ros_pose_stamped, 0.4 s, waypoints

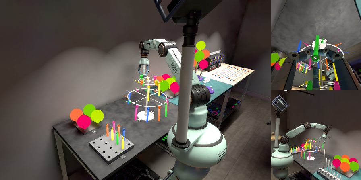R 561 -194 1068, -18 18 -97, -95 -28 12, 43, tips 0 -14 147, 12 8 147, -52 30 147. Base. Camera -385 866 1579, 63 -65 -42, -70 -71 4
pose: {position: {x: 0.5607, y: -0.1945, z: 1.0678}, orientation: {x: -0.790, y: 0.599, z: 0.127, w: 0.018}}
gripper: {position: 0.0427}
thumb: {thumb_x: 0.0000, thumb_y: -0.0140, thumb_z: 0.1473}
index: {index_x: 0.0123, index_y: 0.0076, index_z: 0.1466}
middle: {middle_x: -0.0515, middle_y: 0.0300, middle_z: 0.1466}
base: {forward: 0.0000, left: 0.0000, turn_left: 0.000}

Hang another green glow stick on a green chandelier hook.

pose: {position: {x: 0.5414, y: -0.2191, z: 0.9754}, orientation: {x: -0.769, y: 0.628, z: 0.122, w: 0.019}}
gripper: {position: 0.0285}
thumb: {thumb_x: 0.0000, thumb_y: -0.0114, thumb_z: 0.1458}
index: {index_x: 0.0079, index_y: 0.0030, index_z: 0.1442}
middle: {middle_x: -0.0517, middle_y: 0.0302, middle_z: 0.1466}
base: {forward: -0.0007, left: 0.0002, turn_left: 0.000}
